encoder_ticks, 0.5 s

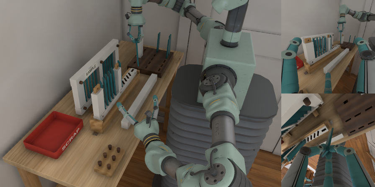R joints 102 53 -84 98 -117 126 -19, 473 -283 226, -6 13 -99, -92 -38 0, 3, tips 0 -12 146, 6 6 143, -6 6 144. L joints 58 99 -101 138 -126 -41 -36, 321 235 197, 56 -83 6, -74 -46 50, 142, tips 0 82 147, 71 -41 147, -71 -41 147. Torso joints 342. Base. Camera 124 945 847, 20 -76 -61, -96 -27 2
3212,2649,1094,3162,717,3483,1836,3,0,-12,146,6,6,143,-6,6,144,2703,3176,900,3619,613,1577,1634,142,0,82,147,71,-41,147,-71,-41,147,342,0,0,2048

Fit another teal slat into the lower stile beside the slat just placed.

3196,2422,1105,3083,739,3447,1837,0,0,-2,141,-1,0,139,1,0,139,2703,3177,899,3619,613,1576,1634,142,0,82,147,71,-41,147,-71,-41,147,342,0,0,2048
